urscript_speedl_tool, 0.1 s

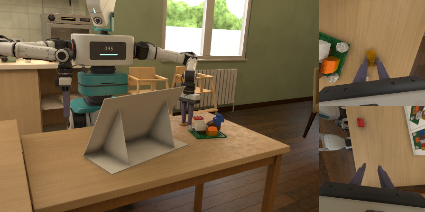R -406 363 1196, 0 100 0, 27 0 -96, 46. L 172 468 1449, 0 100 0, -73 0 69, 31. Base. Camera 482, 1 26 97, 100 -4 0

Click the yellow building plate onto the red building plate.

speedl(in_tool([0.000, 0.000, 0.000, 0.00, 0.00, 0.00]), a=5) # right
rq_move(163) # right
speedl(in_tool([0.001, -0.005, -0.055, 0.00, 0.00, 0.00]), a=5) # left
rq_move(213) # left
set_base([0.000, 0.000, 0.00])
